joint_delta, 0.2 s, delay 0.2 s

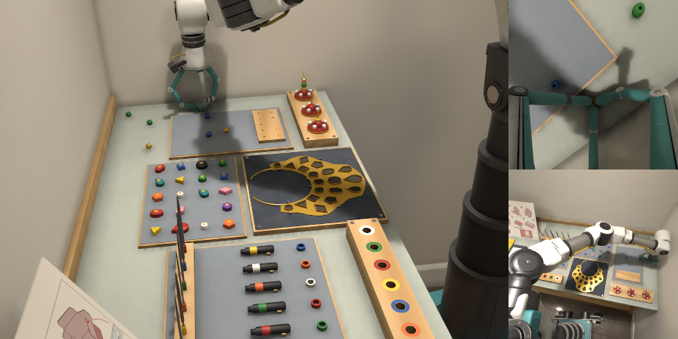R joints -58 46 -109 55 105 74 165, -581 -516 -19, 0 0 -100, -99 -13 0, 8, tips 0 -10 166, 10 6 167, -9 6 167. Torso joints 434. Base. Camera 787 -716 658, -83 21 -53, 27 96 -4

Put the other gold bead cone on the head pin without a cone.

R507589500736510546316492t500509495i486491491m513492492 B500500500
